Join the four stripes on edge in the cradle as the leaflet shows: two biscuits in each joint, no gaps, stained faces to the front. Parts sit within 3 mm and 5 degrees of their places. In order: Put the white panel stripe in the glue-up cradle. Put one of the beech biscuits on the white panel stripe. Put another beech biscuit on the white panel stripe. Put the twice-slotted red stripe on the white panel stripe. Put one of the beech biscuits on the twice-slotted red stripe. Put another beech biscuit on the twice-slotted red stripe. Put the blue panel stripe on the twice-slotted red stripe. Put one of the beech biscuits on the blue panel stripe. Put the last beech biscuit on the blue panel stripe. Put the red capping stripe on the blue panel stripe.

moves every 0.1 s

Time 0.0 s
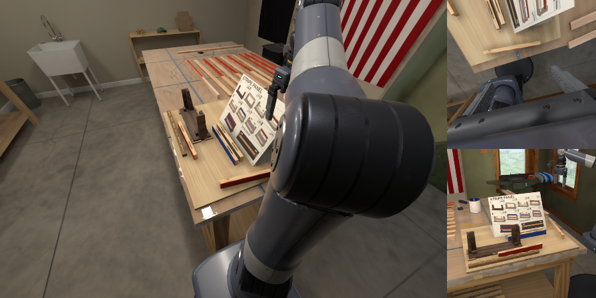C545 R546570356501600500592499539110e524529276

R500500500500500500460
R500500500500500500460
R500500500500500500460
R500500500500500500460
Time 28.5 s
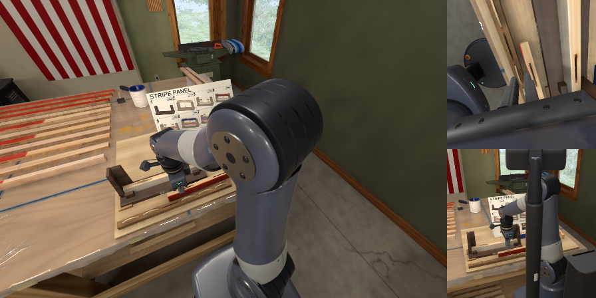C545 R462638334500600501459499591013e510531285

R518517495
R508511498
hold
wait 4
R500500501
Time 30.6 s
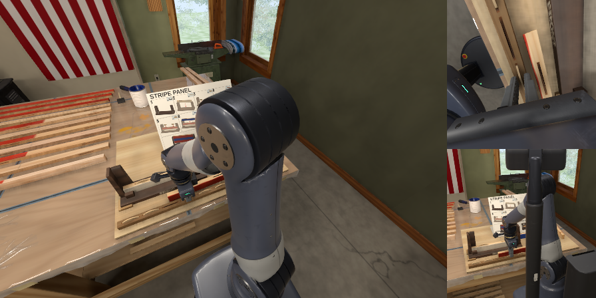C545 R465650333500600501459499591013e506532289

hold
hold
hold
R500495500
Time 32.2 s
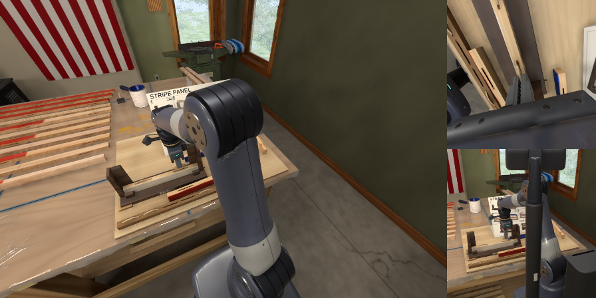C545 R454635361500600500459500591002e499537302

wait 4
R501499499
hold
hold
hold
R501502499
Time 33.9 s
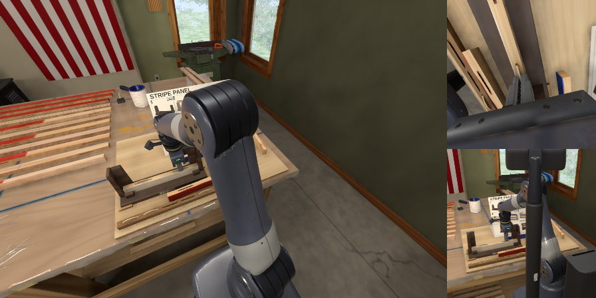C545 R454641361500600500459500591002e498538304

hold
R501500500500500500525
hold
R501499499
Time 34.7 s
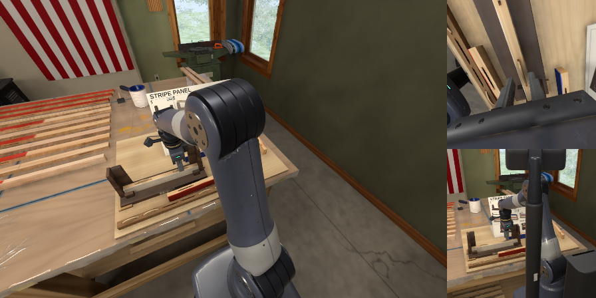C545 R456635360500600501459499591027e500537302

R531485480500499500500
R540491476500498500500
R543498476500498500500
R541505480500498500500
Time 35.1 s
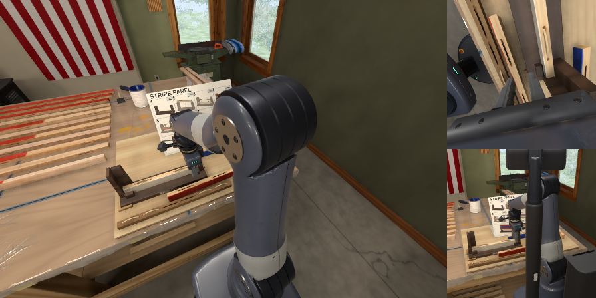C545 R473633350500600501457499590027e511532290

R538510487
R523513499500499500500
R508513508
R501508508
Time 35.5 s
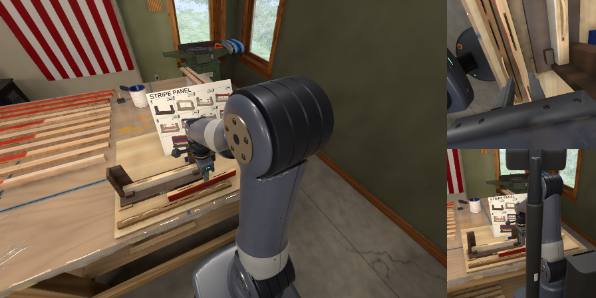C545 R481638350499600501456499590027e514531289

hold
hold
hold
R498507498500500499506
R496514497
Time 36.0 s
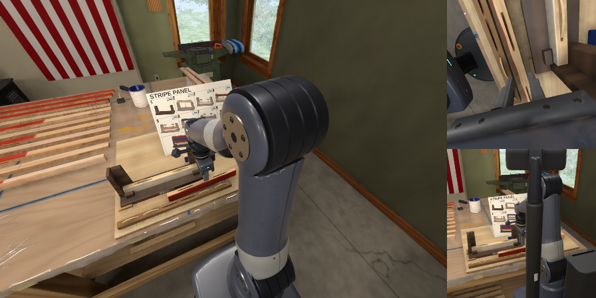C545 R480640350500600501456499590029e513531290

R495518497
R497518498
R498516499
R500513499
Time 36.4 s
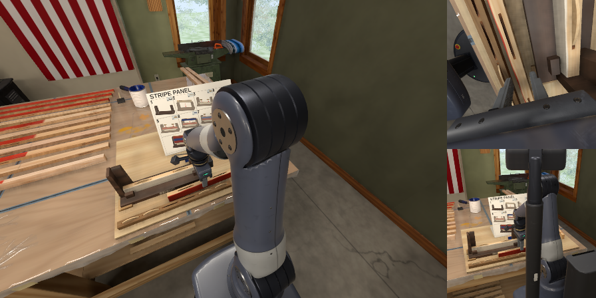C545 R478647349501600501456500590033e510533295

R501507499
hold
hold
R500500500500500500466
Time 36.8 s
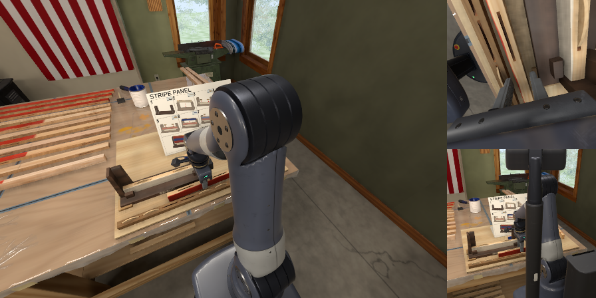C545 R479649349500600501456500590033e509533296

hold
hold
hold
hold
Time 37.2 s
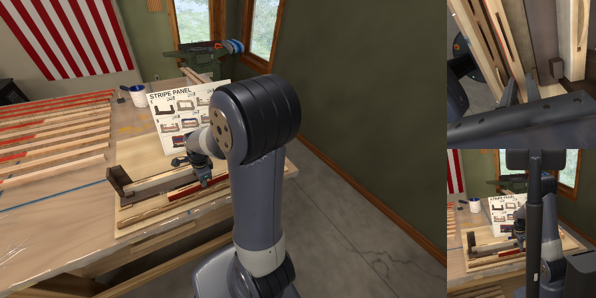C545 R478649349501600501456500590018e509533296

hold
R501498499
R501490499
R499480498
R494470491
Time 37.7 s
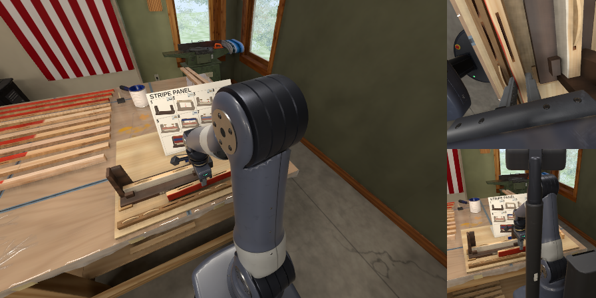C545 R478645349500600501456500590018e511532293

R488464481
R481466473500499501500
R474471470
R468476470500499500500
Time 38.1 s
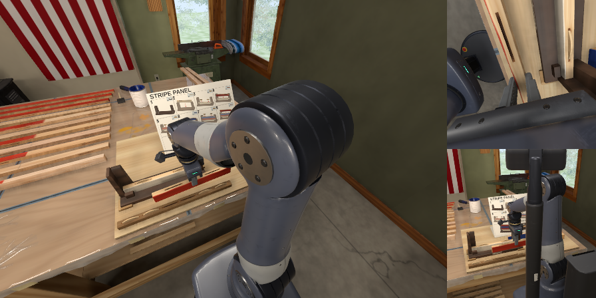C545 R470631339500600501455499589018e515530281

R463481474499498500500
R457487485
R453494498499499501500
R456501515500499501500
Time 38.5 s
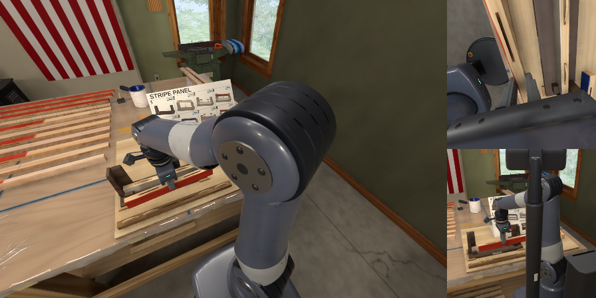C545 R452625332500600501453499588018e510530283

R462505528500499500500
R472507532500499500500
R480507530
R489505523
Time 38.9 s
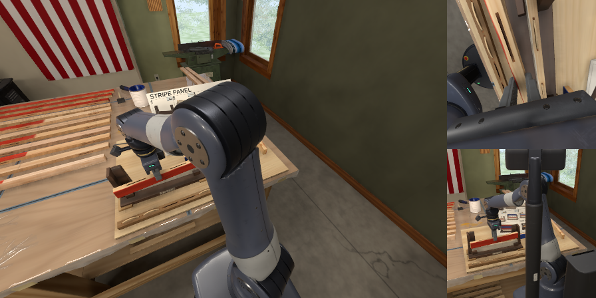C545 R439628344500600500452500588018e497535293

R494503516
R498501508
R500500502
hold
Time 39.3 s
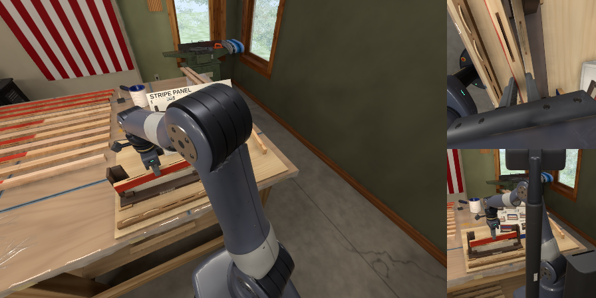C545 R437629348500600501452499588018e495537297

hold
R503504501
R505509502
R505507503
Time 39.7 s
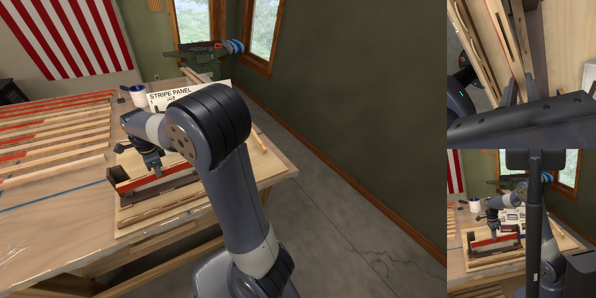C545 R438631349500600501452499588018e495537297

R504502503
R502499502500501501500
R501499502
R500499503500502500500
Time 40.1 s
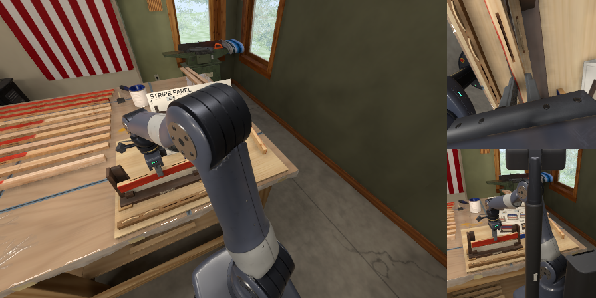C545 R438632350499600501453499588018e495537298

R499499505500503500500
R499499505500504500500
R498499505500504500500
R498499505
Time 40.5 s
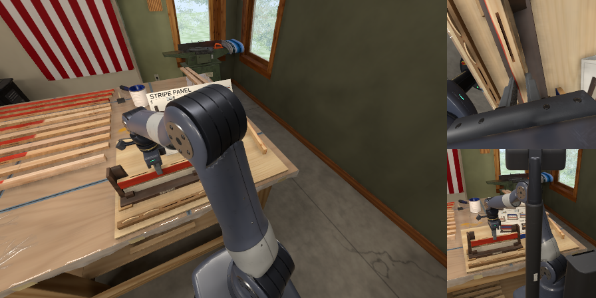C545 R437631352500600501458499591018e493538299

R499500504500501500500
R500503502500501500500
R500505500
R501506500
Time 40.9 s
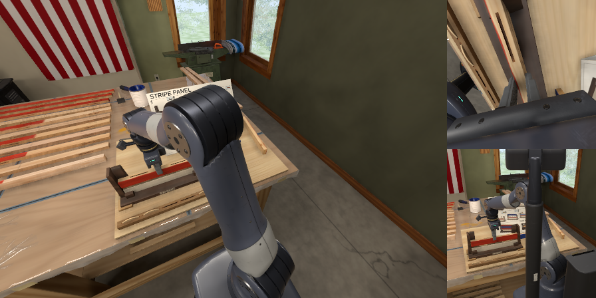C545 R436633353500600501459499591018e492539300

R501507500
R501507500
R501506499
R501504499
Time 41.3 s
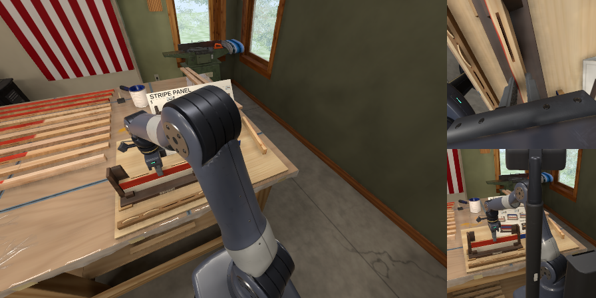C545 R436635353500600501459499591018e492540301

hold
hold
R501505500500500500511
hold
hold
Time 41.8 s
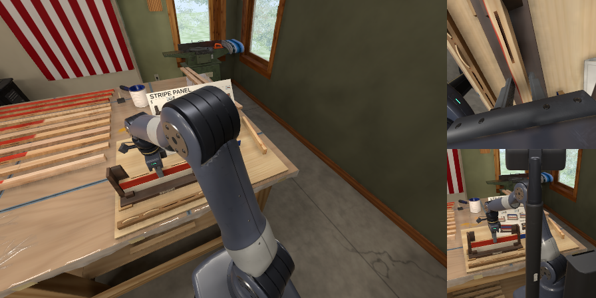C545 R436637353500600501459499591029e491540301

R501499499
R501492499
R501482499
R500477489
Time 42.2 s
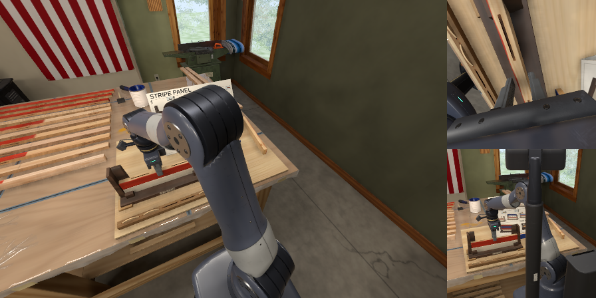C545 R436632353500600501459499591029e492539300

R498479470
R497490455
R497504449
R497516449
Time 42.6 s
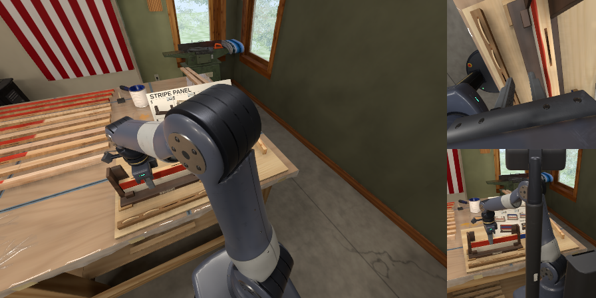C545 R435630333500600501459499591029e497535291

R497523453
R498525462
R499523476
R500516487
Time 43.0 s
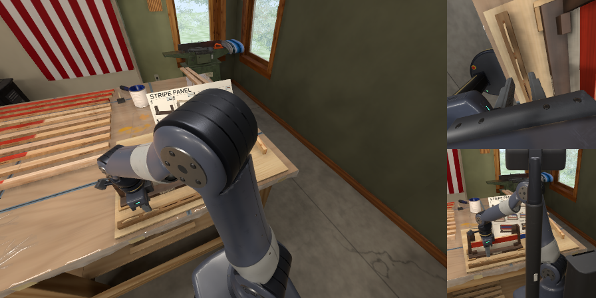C545 R433641319500600501459499591029e495534286

R501507495
hold
hold
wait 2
R500499501
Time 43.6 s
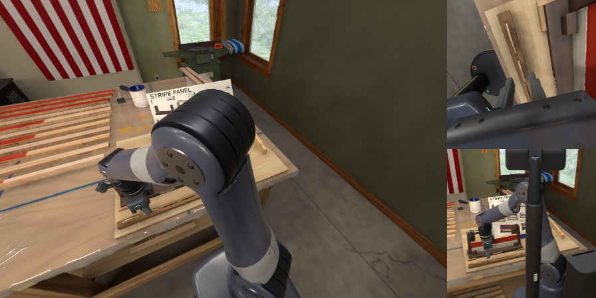C545 R433642319500600501459499591029e495535286

hold
hold
hold
R501506501500500500488
R501513501
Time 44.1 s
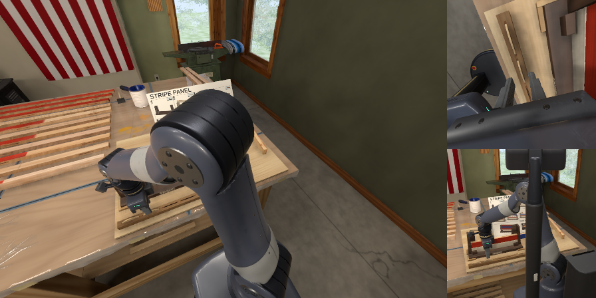C545 R433643319500600501459499591029e494535287

R501515501
R501513500
R502511500
R502509500
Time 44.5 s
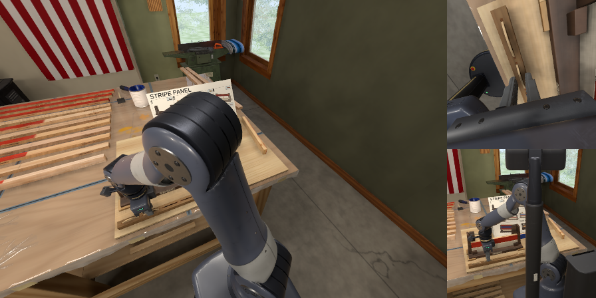C545 R433649319500600501459499591017e491536289

R501505500
hold
hold
hold
R501499500500500501483
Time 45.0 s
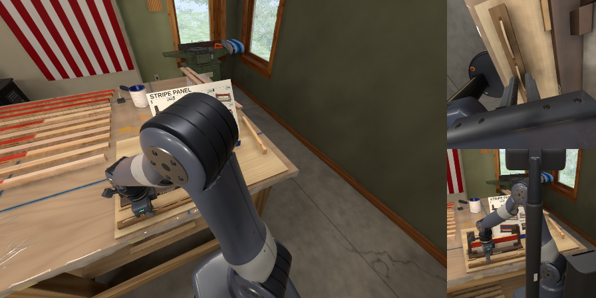C545 R433650319500600501459499591017e490537289

hold
hold
hold
hold
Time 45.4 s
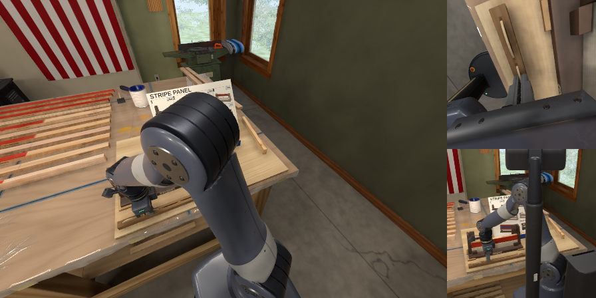C545 R433650319499600501459499591003e490537289

hold
R501495500
R501486501
R498476506
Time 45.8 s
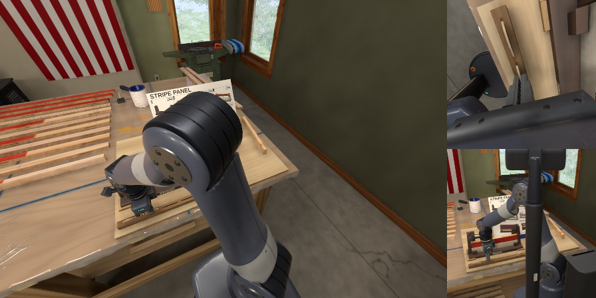C545 R433648319499600501459499591002e492536288

R493469516
R488465526
R484465533
R482468538
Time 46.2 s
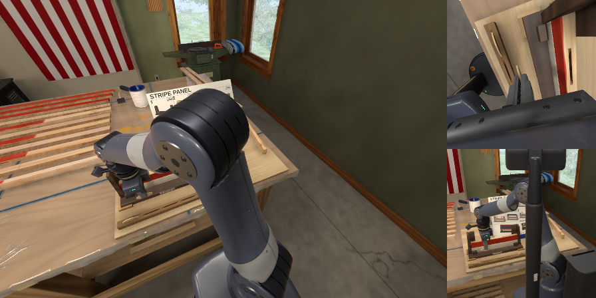C545 R428633329499600501459499591002e493536290

R481473541
R484482536500500500500
R488495526
R493502515
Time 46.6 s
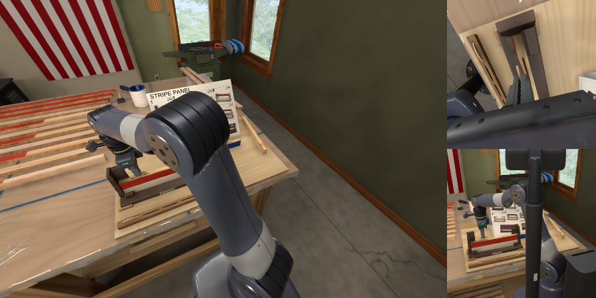C545 R421625344500600500459500591002e487541298

R498502507
hold
hold
R501499499
hold
